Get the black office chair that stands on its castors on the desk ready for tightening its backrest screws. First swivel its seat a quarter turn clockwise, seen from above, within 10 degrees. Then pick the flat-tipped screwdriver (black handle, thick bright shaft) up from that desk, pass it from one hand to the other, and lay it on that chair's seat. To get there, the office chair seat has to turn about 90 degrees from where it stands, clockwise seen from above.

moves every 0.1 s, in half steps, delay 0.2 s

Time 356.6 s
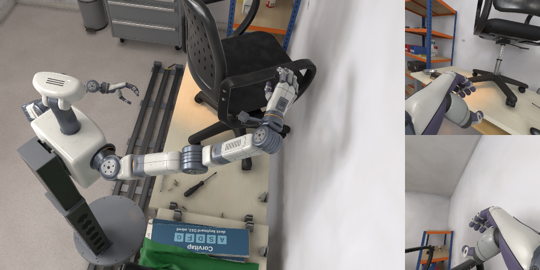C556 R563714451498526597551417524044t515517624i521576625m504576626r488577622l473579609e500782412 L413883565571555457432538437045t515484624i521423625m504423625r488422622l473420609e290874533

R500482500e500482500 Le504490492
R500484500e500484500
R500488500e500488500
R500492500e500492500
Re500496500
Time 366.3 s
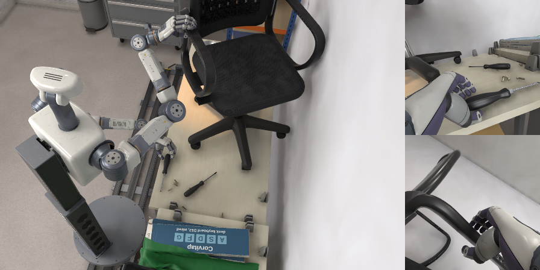C556 R492751551596527508526404511045t515517624i521577625m504577625r488577622l472578610e473811488 L462929500524580445407536511031t515477624i521431626m504431625r488430622l473428609e348888527

R439536497493488498500e505508496 Lt501487496i500507498m500504498r500504500l500505500
R454564498490480497500e515542488 Lt502472490i499512495m500506497r500504499
R472598500488474496500e531574474 Lt504461484i499518493m500509497r500506498
R484610497488470496500e540584459 Lt503464485i499519493m500510496r501506498
R489618493486470497500e541588450 Li499521492m501512496r501506498l500501500
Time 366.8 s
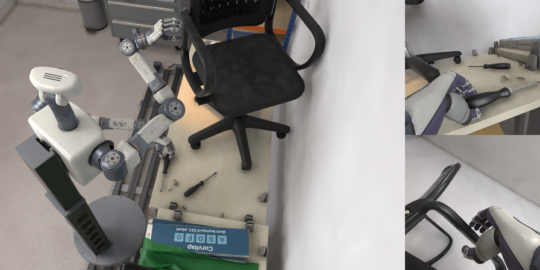C556 R479758551595525516523404518044t515517624i521576625m504577625r488577622l472579610e476814485 L461929500524580445407536511024t516473624i521434626m504433625r487438622l473437609e348888527

R490608491487472499500e533578451 Li499522492r501506498
R492588490489478498500e526562456
R493562494491486499500e520542467 Lt501465485
R499532496496492500500
hold
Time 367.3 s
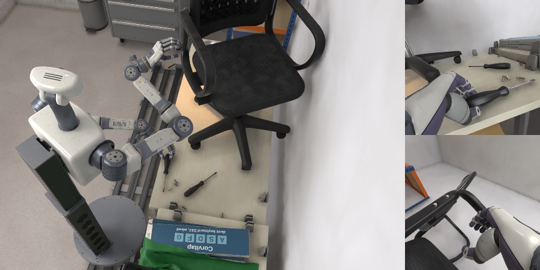C556 R476783550591525534515406531044t515517624i521576625m504577625r488577622l472579610e484831475 L462929500524580445407536511023t517472624i520434625m504434625r487439622l473438609e348888527

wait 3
Lt500465485
hold
L499498498
hold
Lt499465485i501522492
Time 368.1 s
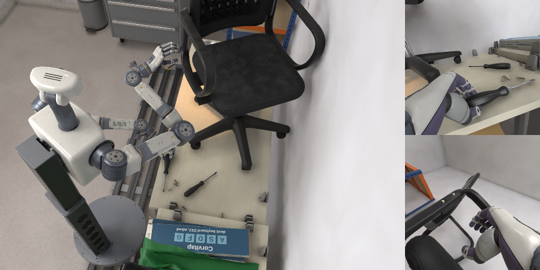C556 R476786550590526535514407533044t515517624i521576625m504577625r488577622l472579610e484832474 L462929500524580445407536511023t517472624i519434625m504434625r487439622l473438609e348888527

hold
hold
R498518494498498501500 L500490500
R496538489496492501500 L501476502499498503500
R494568479493486503500 L505452507497492503500
